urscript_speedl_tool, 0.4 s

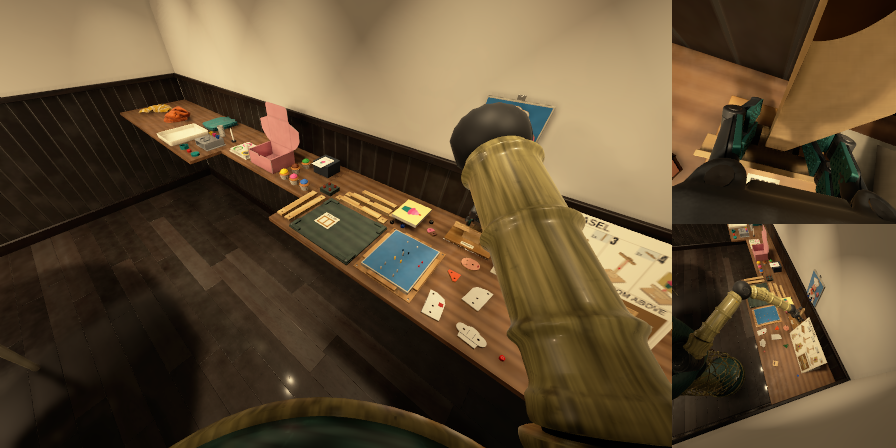R 588 667 770, 36 84 41, 75 0 -66, 64. Base. Camera 747, 0 65 76, 100 0 0

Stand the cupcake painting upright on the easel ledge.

speedl(in_tool([0.012, 0.005, -0.104, 0.02, -0.01, 0.01]), a=5)
rq_move(109)
set_base([0.000, 0.000, 0.000])
